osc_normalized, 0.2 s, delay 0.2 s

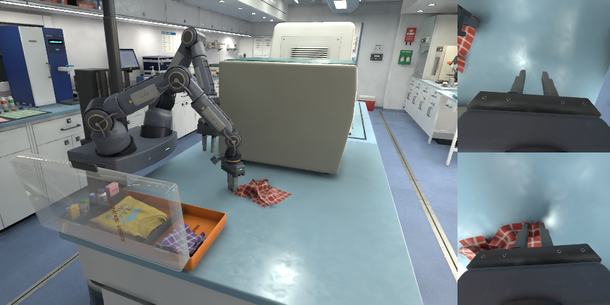R 538 6 13, 0 1 -100, -83 55 0, 22. L 365 131 123, 0 -11 -99, -100 9 -1, 34. Base. Camera 932 -1031 579, -35 87 -34, 93 38 2

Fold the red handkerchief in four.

[0.002, -0.001, 0.003, -0.002, -0.005, 0.000, 0.69, 0.000, 0.000, 0.000, 0.000, 0.000, 0.000, 0.38, 0.000, 0.000, 0.000]
